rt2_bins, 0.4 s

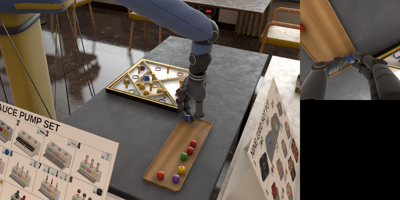R 711 -483 31, -6 8 -100, -57 82 10, 11, tips 0 -17 177, 15 17 178, -15 16 178. Base. Camera 590 -1496 737, -3 85 -53, 100 5 2

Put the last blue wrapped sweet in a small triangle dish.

0 122 135 165 126 136 144 255 128 128 128 128 128 128 128 128 128 128 128 128
